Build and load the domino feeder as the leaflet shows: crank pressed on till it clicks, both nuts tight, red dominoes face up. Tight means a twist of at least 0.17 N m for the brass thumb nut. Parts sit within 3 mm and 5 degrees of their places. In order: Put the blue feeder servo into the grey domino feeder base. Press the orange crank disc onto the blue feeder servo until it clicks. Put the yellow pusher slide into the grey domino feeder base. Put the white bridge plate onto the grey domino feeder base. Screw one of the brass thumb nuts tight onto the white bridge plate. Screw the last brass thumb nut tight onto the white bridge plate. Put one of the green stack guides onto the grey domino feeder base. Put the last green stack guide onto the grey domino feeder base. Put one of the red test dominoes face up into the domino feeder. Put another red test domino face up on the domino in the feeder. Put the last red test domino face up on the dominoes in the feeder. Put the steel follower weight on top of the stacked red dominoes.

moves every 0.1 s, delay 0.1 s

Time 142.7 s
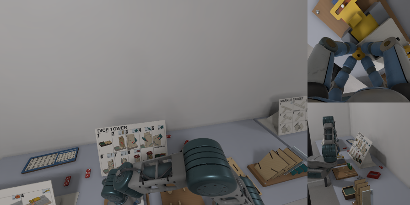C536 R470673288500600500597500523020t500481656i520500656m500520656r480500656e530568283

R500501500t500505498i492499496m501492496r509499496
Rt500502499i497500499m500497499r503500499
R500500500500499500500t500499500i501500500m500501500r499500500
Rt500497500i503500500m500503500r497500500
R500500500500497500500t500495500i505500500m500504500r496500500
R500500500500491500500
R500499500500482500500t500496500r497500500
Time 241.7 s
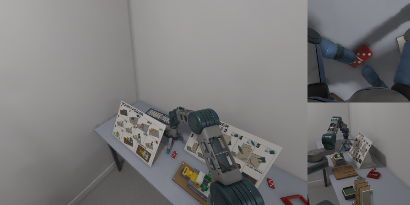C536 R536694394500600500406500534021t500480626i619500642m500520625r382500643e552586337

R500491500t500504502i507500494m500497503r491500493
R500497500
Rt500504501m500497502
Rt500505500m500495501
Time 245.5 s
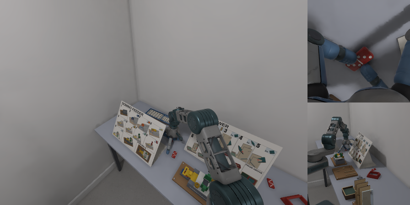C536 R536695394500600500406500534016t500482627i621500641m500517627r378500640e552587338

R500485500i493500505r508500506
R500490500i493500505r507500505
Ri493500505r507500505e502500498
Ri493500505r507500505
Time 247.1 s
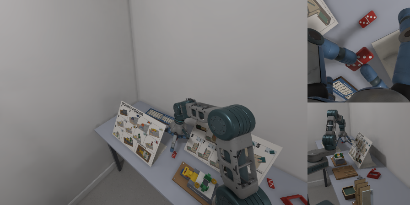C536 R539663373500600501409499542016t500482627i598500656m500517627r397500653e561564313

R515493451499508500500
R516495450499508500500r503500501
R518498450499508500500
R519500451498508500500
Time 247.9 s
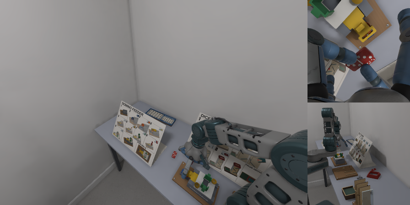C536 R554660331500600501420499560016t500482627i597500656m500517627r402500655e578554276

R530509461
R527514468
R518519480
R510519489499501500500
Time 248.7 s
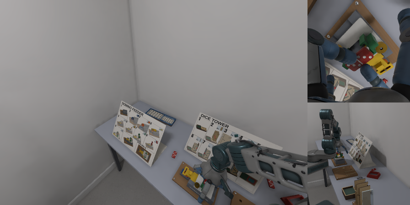C536 R569669312500600500422500562016t500482627i597500656m500517627r402500655e586554263

hold
R500501501
R500503501
R500503501
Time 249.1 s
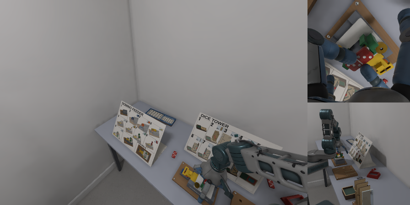C536 R569669312500600500422500562016t500482627i597500656m500517627r402500655e586554263

R500503500
R500503500
R500503500
R500503500
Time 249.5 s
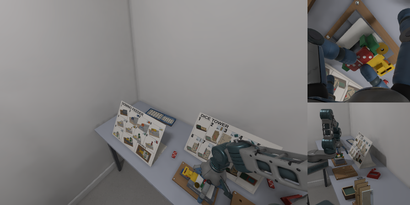C536 R569670312500600500422500562016t500482627i597500656m500517627r402500655e586554265

R500502499
hold
R500500500
hold
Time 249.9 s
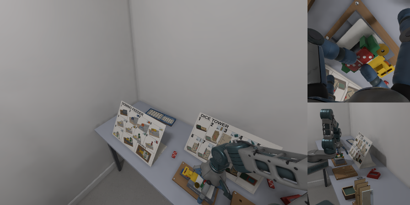C536 R569671312500600500422500562016t500482627i597500656m500517627r402500655e585554265

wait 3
R500501500501500501500
R500503500
R500505500
R499505501
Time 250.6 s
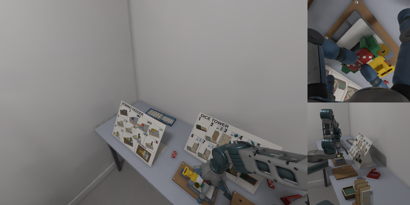C536 R569672312499600501422499562016t500482627i597500656m500517627r402500655e585554266

R500505500
R500505499e499502504
R500506500e499503504
R500506501e498504503
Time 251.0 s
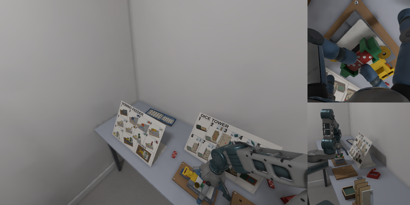C536 R569675312499600500422499562016t500482627i597500656m500517627r402500655e585554268

R500505500
R500505500
R500505499
R500506500
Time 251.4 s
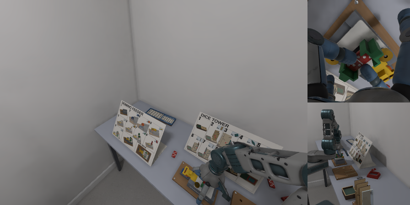C536 R569676313499600501422499562016t500482627i597500656m500517627r402500655e584554269

R500505500
R500505500
R500505500
R500506500
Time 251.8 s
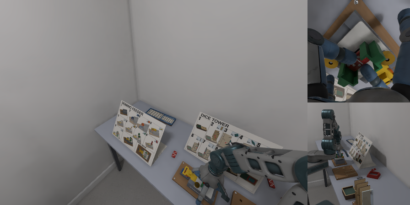C536 R569679312499600500422499562016t500482627i597500656m500517627r402500655e583555272

R500504500
hold
R500500500
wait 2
Rt500501499m500498498
Rt500500499m500501500
Rt500498500m500502500
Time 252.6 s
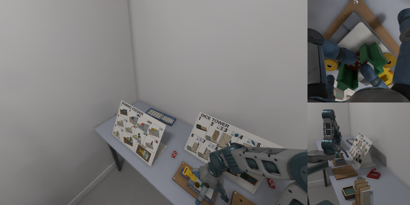C536 R569680312499600501422499562016t500482627i597500656m500517627r402500655e583555273

Rt500495500m500505500
Rt500493501i509500496m500507500r491500496
Ri515500492r483500490
Ri515500491r483500490
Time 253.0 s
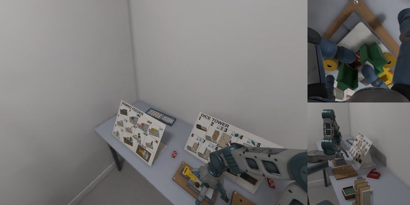C536 R569680312499600501422499562025t500478627i599500655m500522627r400500655e583555273

Ri517500488r487500491
R500499500i513500490r489500491
R500496500i510500492
R500491500r495500495
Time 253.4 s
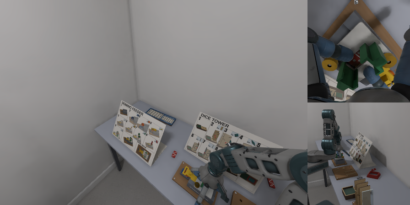C536 R569680312499600501422499562031t500475628i619500643m500525627r382500643e583555273

R500487500r497500497e505499486
R499483501e505500483
R496479503i501500499e504501482
R489479511e500502491
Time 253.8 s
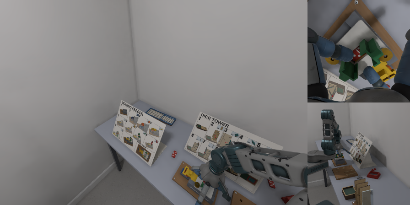C536 R569674313499600501422499562031t500475628i623500639m500525627r377500639e585554267

R479482520
R469489533
R462496543499499500500
R461500548500497500500
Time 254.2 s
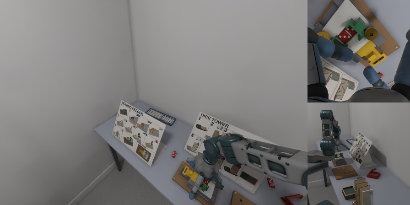C536 R561667321499600501422499562031t500475628i624500638m500525627r376500638e583555269

R463503552500495500500
R466505553500494499500
R469507555501493499500
R474512550502494500500
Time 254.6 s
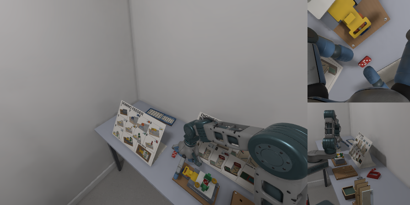C536 R545668343500600499418501557031t500475628i624500638m500525627r376500638e572560291

R482518541501496500500
R491527528501498500500
R498536516
R501537507
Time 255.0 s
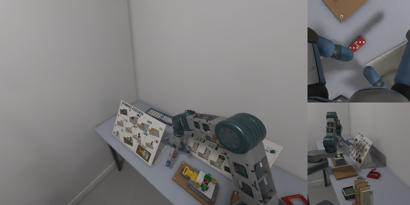C536 R536675360501600499414501552031t500475628i624500638m500525627r376500638e563569308

R502531503
R502521501
hold
hold
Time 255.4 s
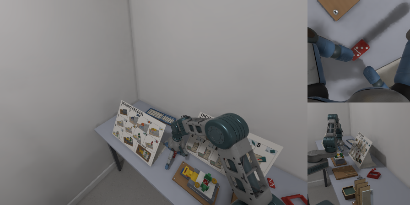C536 R537689362500600499414501552031t500475628i624500638m500525627r376500638e560575315

hold
hold
R501504500
R501507500
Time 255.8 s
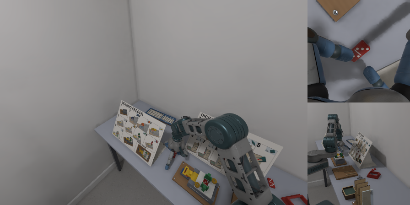C536 R537689362500600500414500552031t500475628i624500638m500525627r376500638e560575315

R501509500
R501510500
R500510500
R500508500e500507501
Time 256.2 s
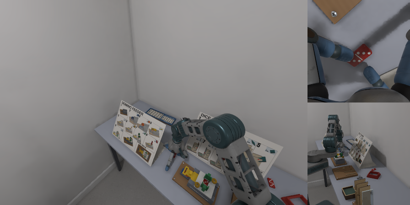C536 R537693362500600500414500552031t500475628i624500638m500525627r376500638e559576316

R500507500
R500507500
R500507500
R500508500
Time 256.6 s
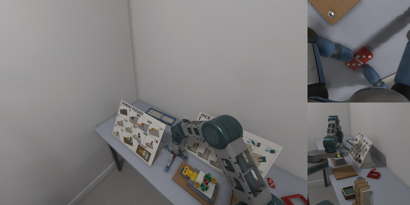C536 R537696363500600500414500552031t500475628i625500637m500525627r375500637e559579317

hold
R500507499500500500500
Ri497500503
Rr503500503
